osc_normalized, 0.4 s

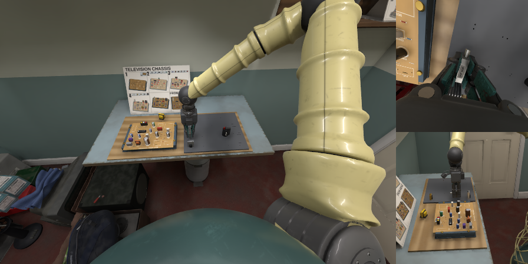R 649 -227 53, 0 1 -100, -35 -94 0, 13. Camera 124 -35 628, 63 -29 -72, -42 -91 0

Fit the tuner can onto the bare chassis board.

[0.003, 0.002, 0.039, 0.000, 0.000, 0.000, 1.00]
